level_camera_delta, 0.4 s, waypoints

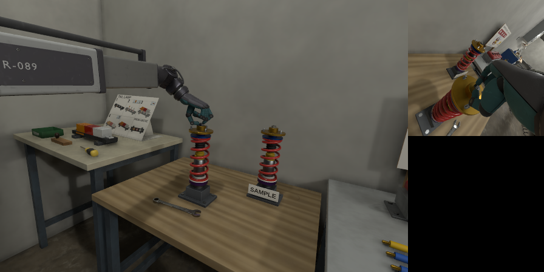R -4 138 793, 15 99 0, 99 -15 -4, 0, tips 16 35 104, 19 60 103, 7 32 70, -8 28 64, -17 31 56. Camera 454, 1 22 98, 100 -5 0

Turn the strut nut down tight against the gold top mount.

R500507498499534500500t504519488i504482489m500500500r500500499l500500500
